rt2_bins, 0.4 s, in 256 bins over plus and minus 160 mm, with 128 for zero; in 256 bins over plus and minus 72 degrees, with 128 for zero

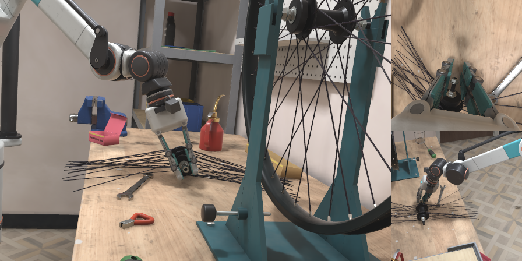R 794 116 40, 43 12 -90, -70 -59 -41, 23. Camera 1303 -673 275, -52 84 -15, 84 54 10

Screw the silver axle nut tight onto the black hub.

0 125 126 126 170 83 118 206
